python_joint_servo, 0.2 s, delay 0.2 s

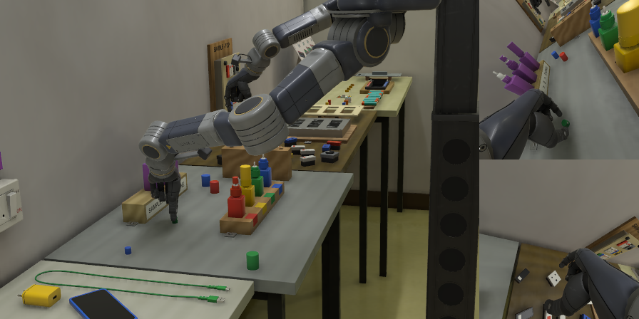R joints 64 99 -111 96 58 -53 78, 539 -371 171, 0 0 -100, 88 -48 0, 47, tips 15 4 124, 15 89 125, 6 43 74, -10 40 66, -22 39 60. L joints 50 63 -95 66 101 -55 -65, 531 196 27, 0 0 -100, -34 94 0, 13, tips 15 -27 125, 15 -67 126, 7 -43 74, -10 -40 66, -22 -39 60. Torso joints 598. Base. Camera -116 1641 576, 30 -92 -26, -95 -30 -4
right.servo_j([1.109, 1.726, -1.937, 1.669, 1.013, -0.929, 1.355])
right.gripper.move(0.047)
right.move_thumb(0.015, 0.004, 0.124)
right.move_index(0.015, 0.089, 0.125)
right.move_middle(0.006, 0.043, 0.074)
right.move_ring(-0.010, 0.040, 0.066)
right.move_little(-0.022, 0.039, 0.060)
left.servo_j([0.873, 1.102, -1.660, 1.156, 1.767, -0.952, -1.134])
left.gripper.move(0.013)
left.move_thumb(0.015, -0.027, 0.125)
left.move_index(0.015, -0.067, 0.126)
left.move_middle(0.007, -0.043, 0.074)
left.move_ring(-0.010, -0.040, 0.066)
left.move_little(-0.022, -0.039, 0.060)
torso.move(0.598)
base.move(0.000, 0.000, 0.000)

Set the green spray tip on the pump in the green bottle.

right.move_thumb(0.015, 0.005, 0.124)
right.move_middle(0.006, 0.043, 0.075)
right.move_little(-0.021, 0.039, 0.060)
left.servo_j([0.870, 1.083, -1.660, 1.138, 1.761, -0.945, -1.151])
left.move_little(-0.021, -0.039, 0.059)
